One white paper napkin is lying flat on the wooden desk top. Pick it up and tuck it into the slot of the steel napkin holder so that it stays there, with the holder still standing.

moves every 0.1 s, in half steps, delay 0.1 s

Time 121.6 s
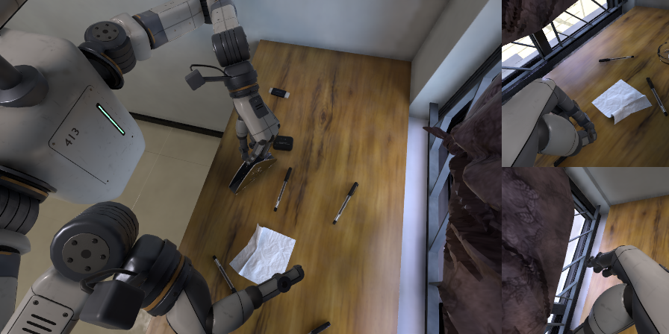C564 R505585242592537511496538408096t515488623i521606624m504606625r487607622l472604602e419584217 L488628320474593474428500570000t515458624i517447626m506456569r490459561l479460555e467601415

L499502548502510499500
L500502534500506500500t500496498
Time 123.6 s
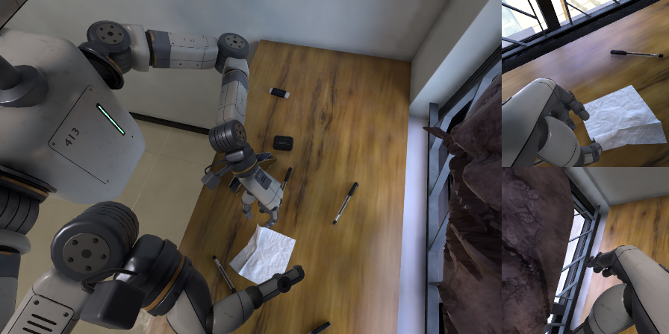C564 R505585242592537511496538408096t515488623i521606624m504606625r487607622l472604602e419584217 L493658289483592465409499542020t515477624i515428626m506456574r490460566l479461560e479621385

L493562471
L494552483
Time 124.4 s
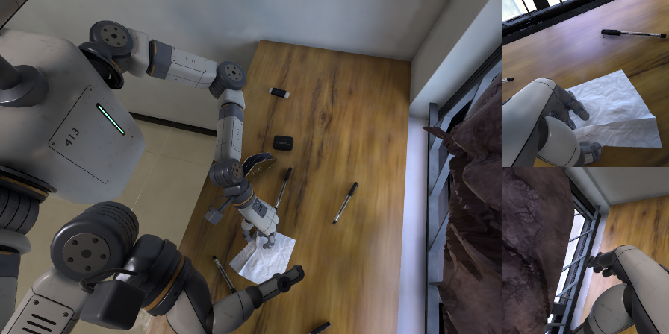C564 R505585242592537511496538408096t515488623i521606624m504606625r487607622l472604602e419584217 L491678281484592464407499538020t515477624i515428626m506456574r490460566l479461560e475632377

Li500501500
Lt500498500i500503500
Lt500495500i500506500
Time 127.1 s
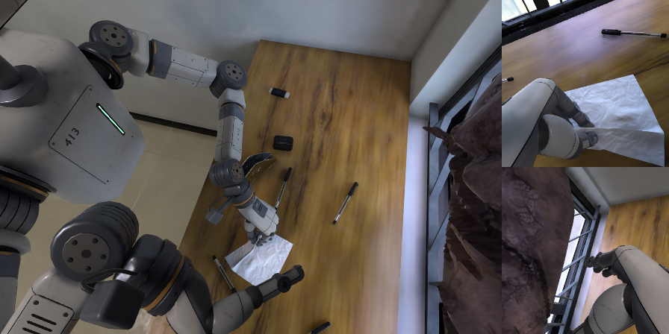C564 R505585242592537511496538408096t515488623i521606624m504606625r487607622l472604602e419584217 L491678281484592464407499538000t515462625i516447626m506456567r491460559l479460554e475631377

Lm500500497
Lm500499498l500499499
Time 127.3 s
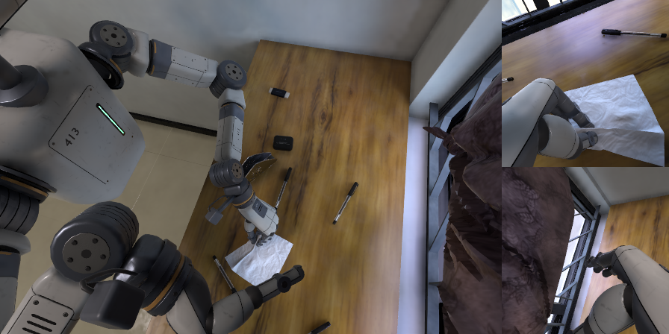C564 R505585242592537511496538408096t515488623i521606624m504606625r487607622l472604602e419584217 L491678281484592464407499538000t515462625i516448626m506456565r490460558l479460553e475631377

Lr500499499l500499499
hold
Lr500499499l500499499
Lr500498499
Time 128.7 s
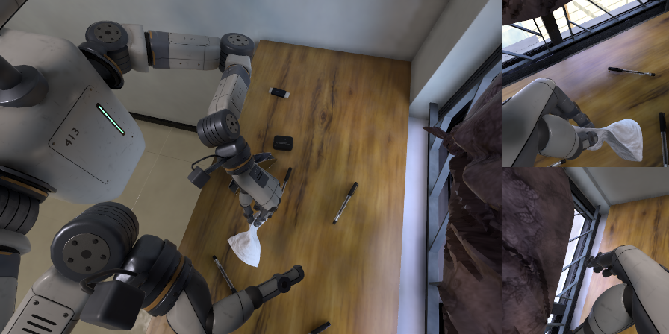C564 R505585242592537511496538408096t515488623i521606624m504606625r487607622l472604602e419584217 L492639287483592465409499542000t515462625i517448626m506455563r490457556l478458551e482615381

L501434570499514498500
L501456583499518498500
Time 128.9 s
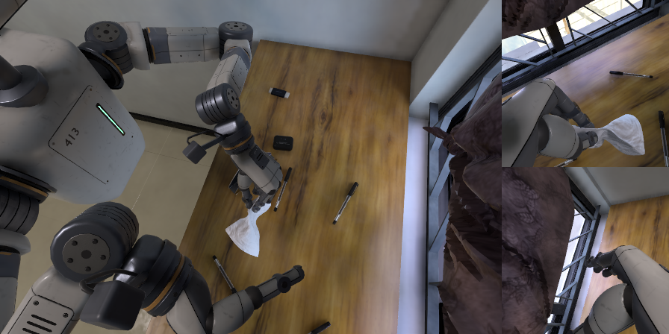C564 R505585242592537511496538408096t515488623i521606624m504606625r487607622l472604602e419584217 L491631294482592466411499546000t515462625i517448626m506455563r490457556l478458551e483610385

L501474594502520499500
L501490598502520499500
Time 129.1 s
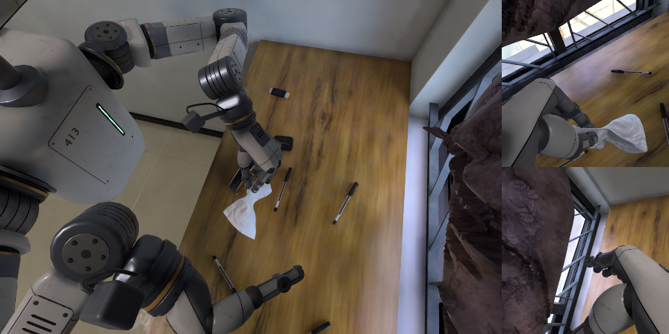C564 R505585242592537511496538408096t515488623i521606624m504606625r487607622l472604602e419584217 L491627303480592468415500552000t515462625i517448626m506455563r490457556l478458551e480607394

L502500596502520499500e440482591
L502502589501518497500
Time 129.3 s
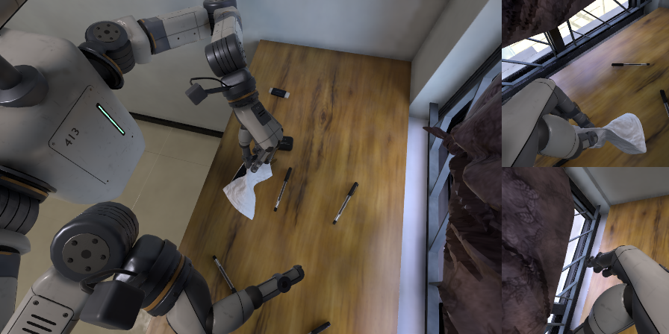C564 R505585242592537511496538408096t515488623i521606624m504606625r487607622l472604602e419584217 L491626314478593470419500558000t515462625i517448626m506455563r490457556l478458551e474606405

L502502578499516498500
L501502564502514499500
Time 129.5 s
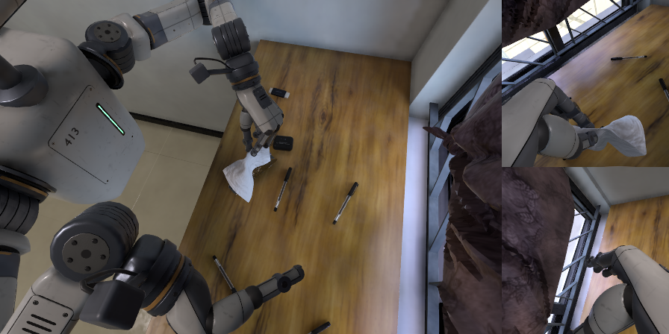C564 R505585242592537511496538408096t515488623i521606624m504606625r487607622l472604602e419584217 L491627324477593471423501564000t515462625i517448626m506455563r490457556l478458551e467604414

L501502549502512499500
L501502536500508500500
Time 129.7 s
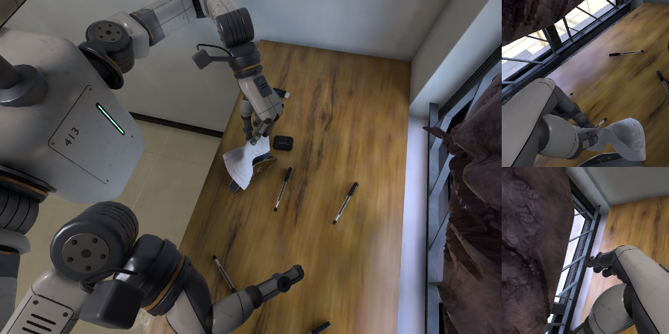C564 R505585242592537511496538408096t515488623i521606624m504606625r487607622l472604602e419584217 L491627330476593473426500567000t515462625i517448626m506455563r490457556l478458551e461602420

L500500522500504500500
L499500509
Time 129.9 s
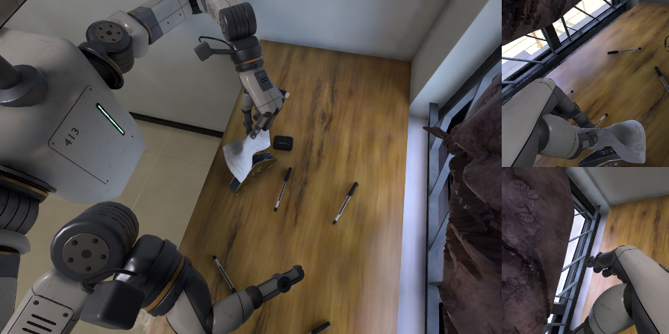C564 R505585242592537511496538408096t515488623i521606624m504606625r487607622l472604602e419584217 L491627334475593473428501569000t515462625i517448626m506455563r490457556l478458551e458601423

hold
hold
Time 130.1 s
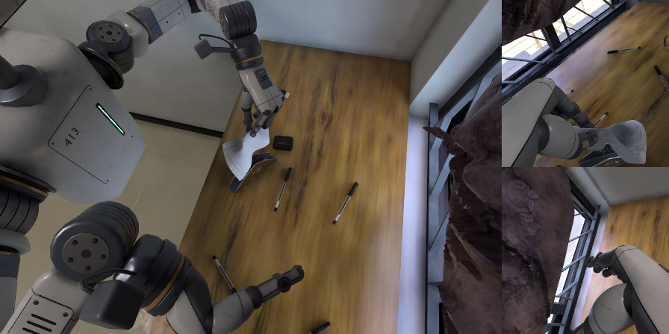C564 R505585242592537511496538408096t515488623i521606624m504606625r487607622l472604602e419584217 L491627334475593474428501570000t515462625i517448626m506455563r490457556l478458551e457600423

hold
hold
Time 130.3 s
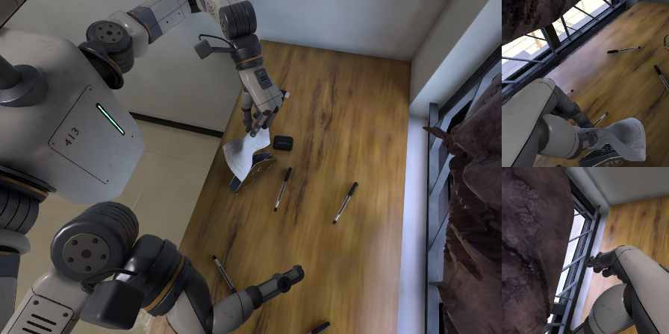C564 R505585242592537511496538408096t515488623i521606624m504606625r487607622l472604602e419584217 L491627334475593474428501570000t515462625i517448626m506455563r490457556l478458551e457600423

hold
hold
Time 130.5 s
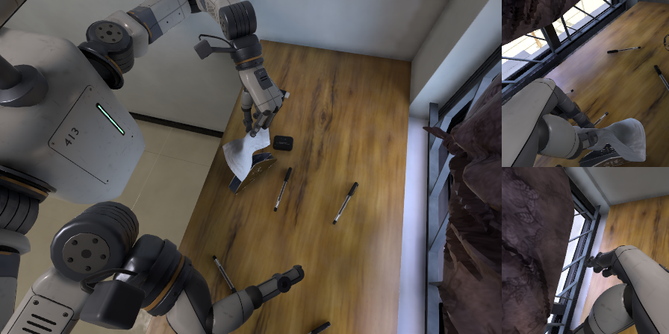C564 R505585242592537511496538408096t515488623i521606624m504606625r487607622l472604602e419584217 L491627334475593474428500570000t515462625i517448626m506455563r490457556l478458551e457600423

hold
hold
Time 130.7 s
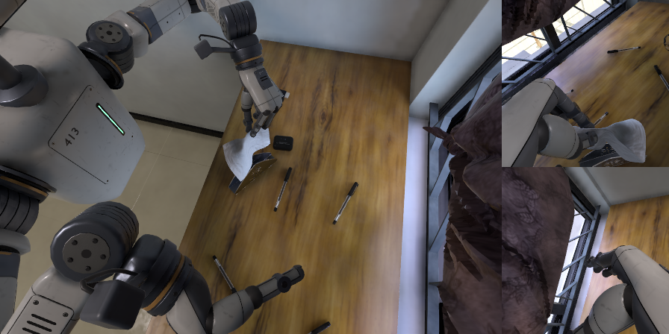C564 R505585242592537511496538408096t515488623i521606624m504606625r487607622l472604602e419584217 L491627334475593474428500570000t515462625i517448626m506455563r490457556l478458551e457600423

hold
hold
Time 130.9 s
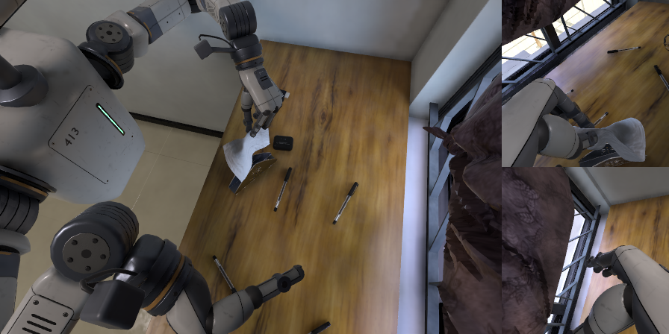C564 R505585242592537511496538408096t515488623i521606624m504606625r487607622l472604602e419584217 L491627334475593474428500570000t515462625i517448626m506455563r490457556l478458551e457600423

hold
hold
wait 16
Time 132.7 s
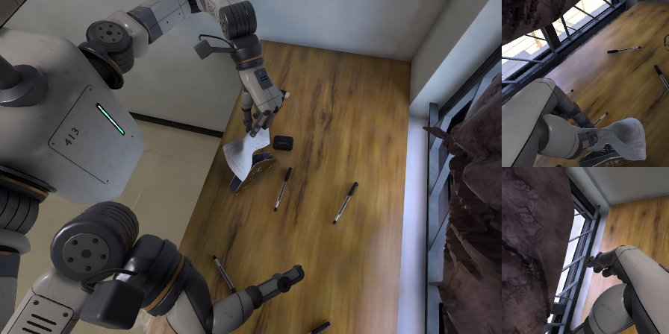C564 R505585242592537511496538408096t515488623i521606624m504606625r487607622l472604602e419584217 L491627334475593474428500570000t515462625i517448626m506455563r490457556l478458551e457600423

hold
hold
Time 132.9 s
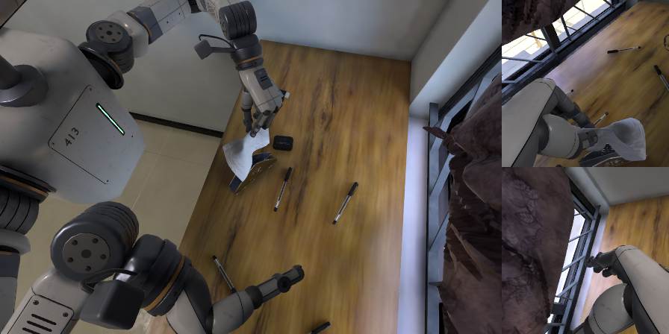C564 R505585242592537511496538408096t515488623i521606624m504606625r487607622l472604602e419584217 L491627334475593474428500570000t515462625i517448626m506455563r490457556l478458551e457600423

hold
hold
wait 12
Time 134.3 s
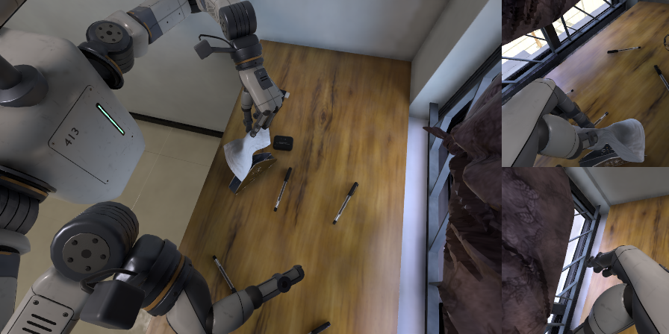C564 R505585242592537511496538408096t515488623i521606624m504606625r487607622l472604602e419584217 L491627334475593474428500570000t515462625i517448626m506455563r490457556l478458551e457600423

hold
hold
L506502504500510500500
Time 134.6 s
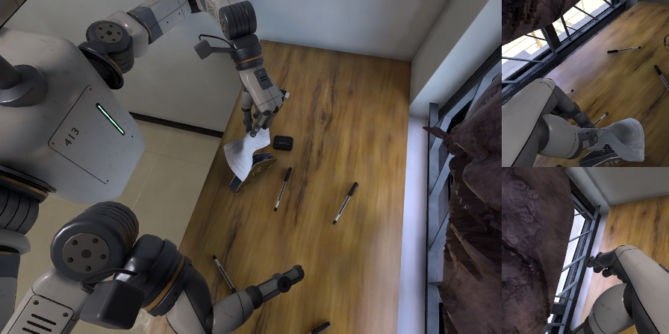C564 R505585242592537511496538408096t515488623i521606624m504606625r487607622l472604602e419584217 L491627334475593474428500570000t515462625i517448626m506455563r490457556l478458551e457600423

L512506508500520500500
L516508513500528500500
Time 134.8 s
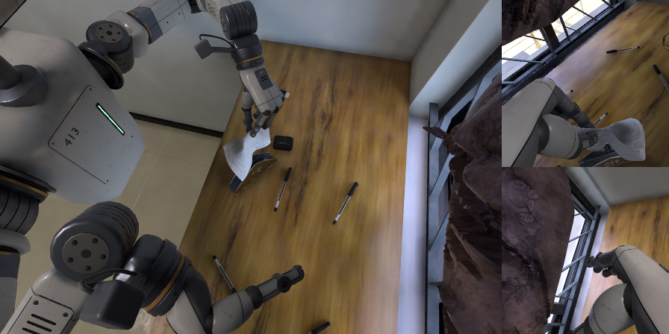C564 R505585242592537511496538408096t515488623i521606624m504606625r487607622l472604602e419584217 L491627335474593475430500572000t515462625i517448626m506455563r490457556l478458551e457601423

L516510515500534500500
L516514515500534500500
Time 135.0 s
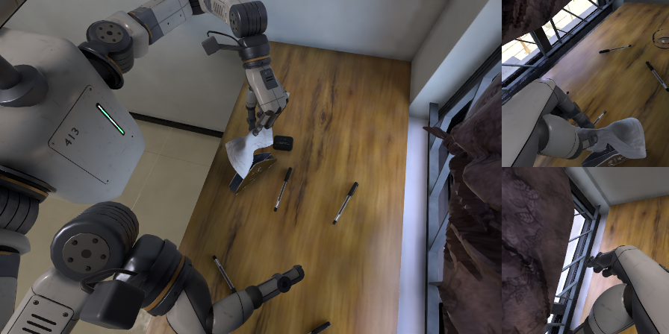C564 R505585242592537511496538408096t515488623i521606624m504606625r487607622l472604602e419584217 L493628336472593477438500578000t515462625i517448626m506455563r490457556l478458551e458602422

L513518512500530500500
L507522508502520499500
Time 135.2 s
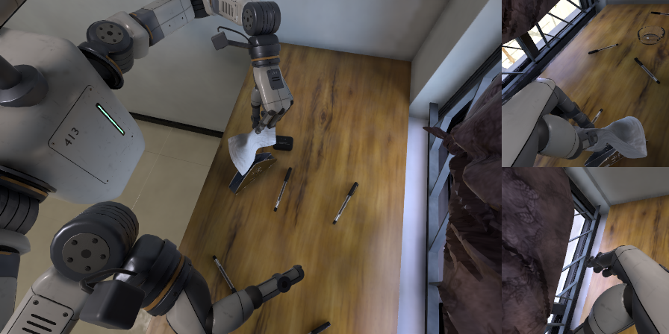C564 R505585242592537511496538408096t515488623i521606624m504606625r487607622l472604602e419584217 L495629338469593481449500586000t515462625i517448626m506455563r490457556l478458551e460603421

L504526505502510499500
L503530503500504500500
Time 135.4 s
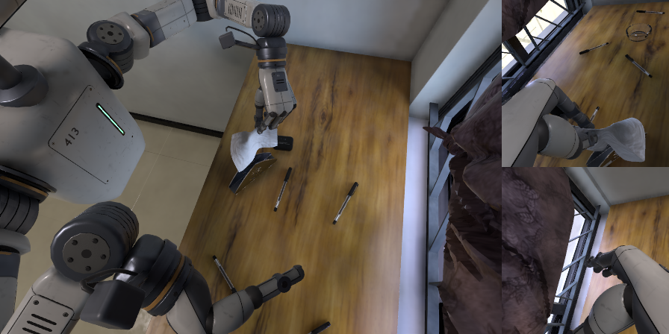C564 R505585242592537511496538408096t515488623i521606624m504606625r487607622l472604602e419584217 L495632339467593484457500590000t514462625i517448626m506455563r490457556l478458551e461604419

L501534502
L500536500
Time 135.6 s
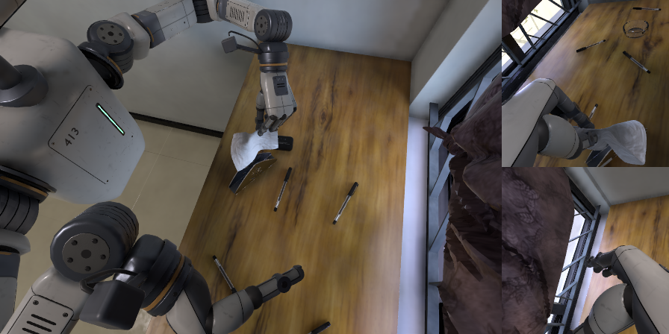C564 R505585242592537511496538408096t515488623i521606624m504606625r487607622l472604602e419584217 L496635339467593485458500591000t514462625i517448626m506455563r490457556l478458551e461605419

L500536500
L500536500502494499500
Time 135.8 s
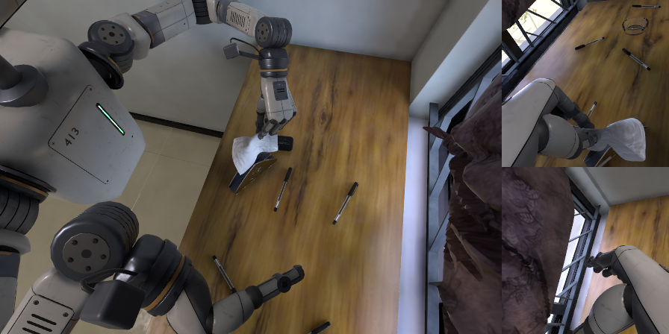C564 R505585242592537511496538408096t515488623i521606624m504606625r487607622l472604602e419584217 L496639339467593485458500591000t514462625i517448626m506455563r490457556l478458551e460606420

L500532500502488499500
L500520500
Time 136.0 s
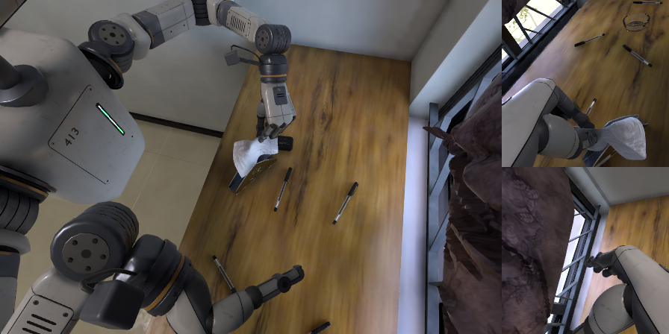C564 R505585242592537511496538408096t515488623i521606624m504606625r487607622l472604602e419584217 L496643339467593485457500590000t514462625i517448626m506455563r490457556l478458551e460607420

hold
hold
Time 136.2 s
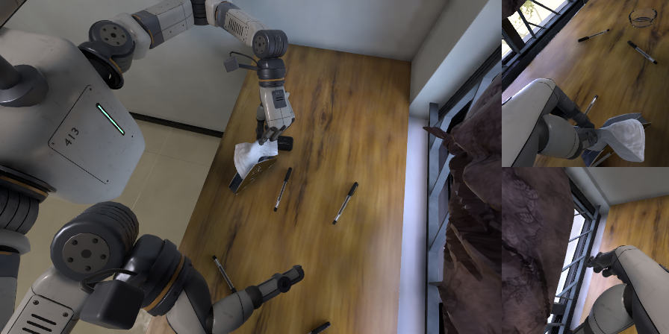C564 R505585242592537511496538408096t515488623i521606624m504606625r487607622l472604602e419584217 L496645339468593484454500589000t515462625i517448626m506455563r490457556l478458551e459607421

hold
hold
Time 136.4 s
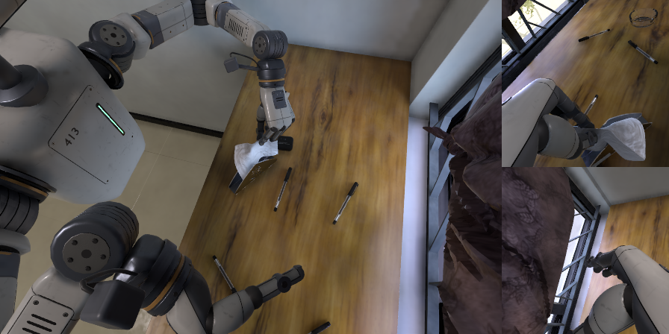C564 R505585242592537511496538408096t515488623i521606624m504606625r487607622l472604602e419584217 L496645339468593484454500589000t515462625i517448626m506455563r490457556l478458551e459607421

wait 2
L500502500500498500500
L500512500500490500500
L502522499500480500500
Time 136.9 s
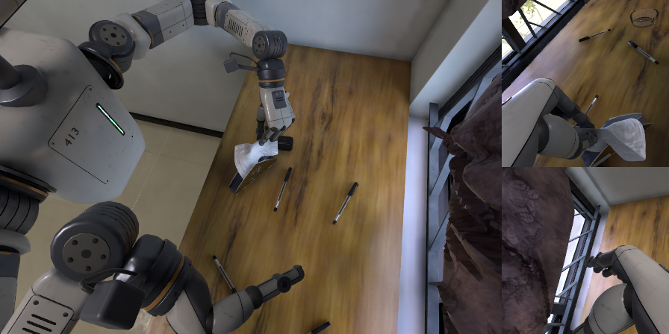C564 R505585242592537511496538408096t515488623i521606624m504606625r487607622l472604602e419584217 L496646339468593483452500588000t515462625i517448626m506455563r490457556l478458551e459607421

L503526497500472500500
L500526496500466500500
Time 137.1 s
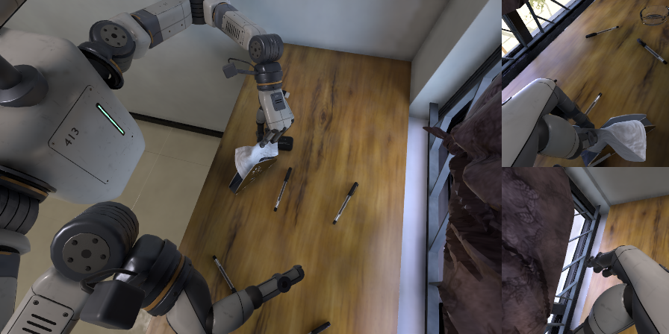C564 R505585242592537511496538408096t515488623i521606624m504606625r487607622l472604602e419584217 L496648339470593480445500583000t515462625i517448626m506455563r490457556l478458551e457607422

L500520494499464498500
L498518494500464500500
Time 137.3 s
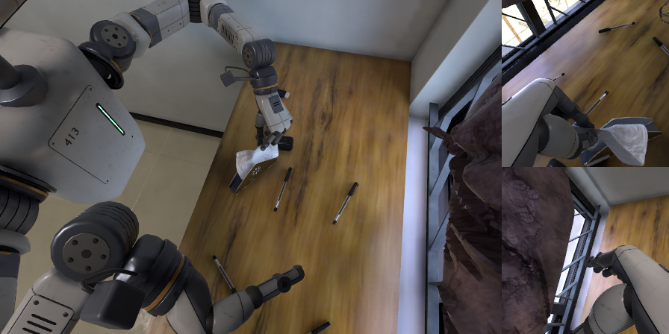C564 R505585242592537511496538408096t515488623i521606624m504606625r487607622l472604602e419584217 L496651338473593476434500575000t515462625i517448626m506455563r490457556l478458551e456607423

L497514493500464500500
L497512493500464500500
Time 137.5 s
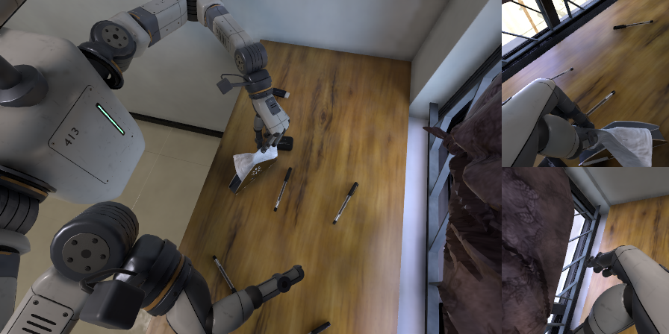C564 R505585242592537511496538408096t515488623i521606624m504606625r487607622l472604602e419584217 L496653337476593473424500565000t515462625i517448626m506455563r490457556l478458551e454606424

L497510493500468500500
L496508495500476500500
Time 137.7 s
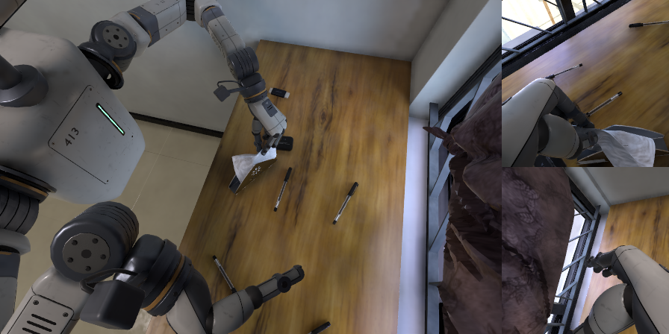C564 R505585242592537511496538408096t515488623i521606624m504606625r487607622l472604602e419584217 L496654336480593470416500555000t515462625i517448626m506455563r490457556l478458551e453606425

L499504496500486500500
hold
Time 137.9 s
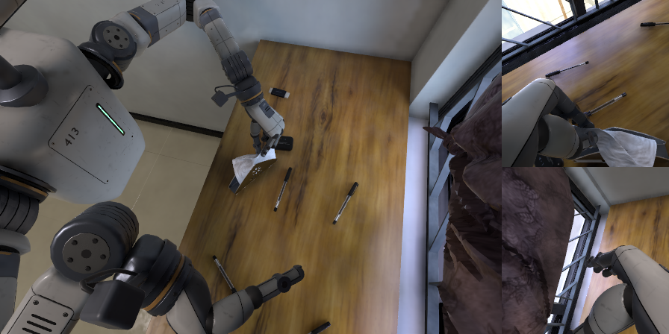C564 R505585242592537511496538408096t515488623i521606624m504606625r487607622l472604602e419584217 L496655336483593468412500548000t515462625i517448626m506455563r490457556l478458551e453607425

L500500500
hold
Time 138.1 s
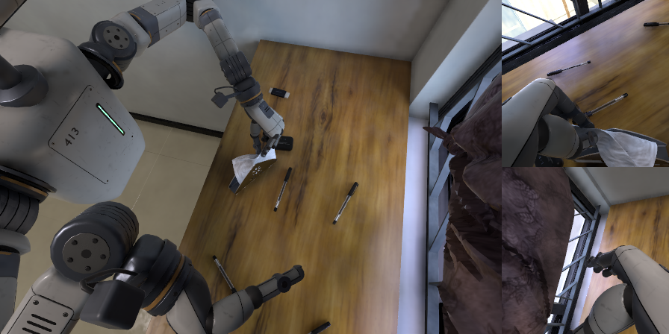C564 R505585242592537511496538408096t515488623i521606624m504606625r487607622l472604602e419584217 L496655336483593468412500547000t515462625i517448626m506455563r490457556l478458551e453607425

hold
hold
hold
